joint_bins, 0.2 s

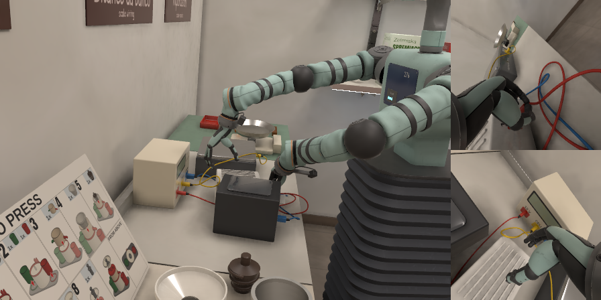R joints 81 11 -72 36 96 -82 69, 597 -14 130, -40 6 -91, 91 -4 -41, 66, tips 13 0 105, 18 79 106, 3 79 105. L joints 65 34 -89 91 66 -32 3, 432 -11 34, 19 0 -98, -10 99 -2, 0, tips 14 -30 91, 16 -45 92, 5 -37 54. Torso joints 305. Base. Camera 708 1202 574, -9 -95 -31, -99 6 8

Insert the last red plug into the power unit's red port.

120 130 132 128 126 142 123 210 128 128 128 128 128 128 128 128 128 128 128 128 128 128 128 128 0 128 128 128 128 128 128 128 128 128 128 128 128 128
